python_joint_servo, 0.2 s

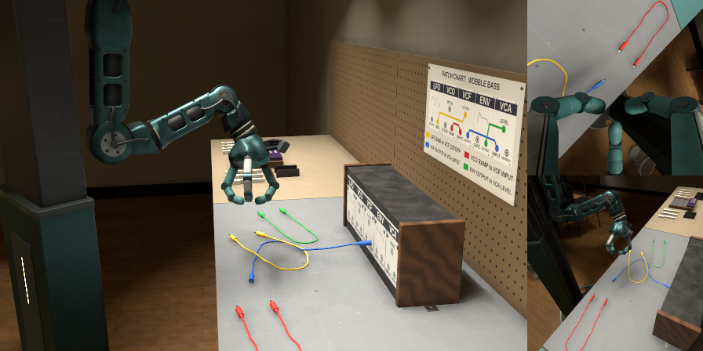R joints 15 -13 124 -20 -83 166, 274 -157 174, -33 -36 -87, -93 26 24, 29, tips 0 -23 137, 19 11 137, -20 11 136. Torso joints 837. Base. Camera -482 -1096 576, 62 73 -27, 76 -65 -2
arm.servo_j([0.264, -0.235, 2.172, -0.347, -1.445, 2.898])
arm.gripper.move(0.029)
arm.move_thumb(0.000, -0.023, 0.137)
arm.move_index(0.019, 0.011, 0.137)
arm.move_middle(-0.020, 0.011, 0.136)
torso.move(0.837)
base.move(0.000, 0.000, 0.000)

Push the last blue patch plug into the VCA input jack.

arm.servo_j([0.264, -0.232, 2.186, -0.346, -1.460, 2.892])
arm.move_thumb(0.000, -0.022, 0.137)
arm.move_index(0.019, 0.012, 0.137)
arm.move_middle(-0.020, 0.012, 0.136)
torso.move(0.815)
